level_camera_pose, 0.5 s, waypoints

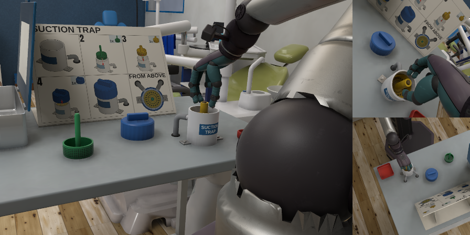R 82 203 833, 0 100 0, -61 0 79, 35, tips 15 22 124, 23 72 125, 6 72 125, -10 40 66, -21 40 59. Camera 312, 1 29 96, 100 -5 0
R521551458500600500439500579035t500500500i500500500m500500500r500500500l500500500

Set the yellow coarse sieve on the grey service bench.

R521553458500600500439500579028t500505500i500496500m500496500l500499500
